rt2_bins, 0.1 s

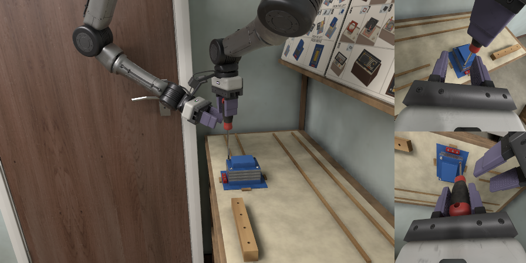R 265 158 231, 1 0 -100, -29 96 0, 33. L 242 215 185, 75 -55 -36, -59 -81 0, 45. Base. Camera 70 -701 489, 11 93 -34, 99 -14 -5

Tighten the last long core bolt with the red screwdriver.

0 128 128 128 128 128 84 255 128 128 128 128 128 128 132 128 128 128
